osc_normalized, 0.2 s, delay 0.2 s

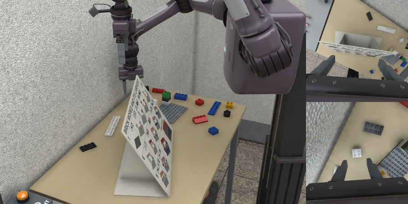R 496 -408 100, 0 0 -100, -98 -20 0, 49. L 484 -11 445, 0 0 -100, 0 -100 0, 110. Base. Camera 366 1148 902, 2 -87 -48, -100 -1 -1

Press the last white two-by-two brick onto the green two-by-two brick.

[0.002, 0.002, -0.081, 0.000, 0.000, 0.000, 0.12, 0.001, -0.003, 0.000, 0.000, 0.000, 0.000, -1.00, 0.000, 0.000, 0.000]
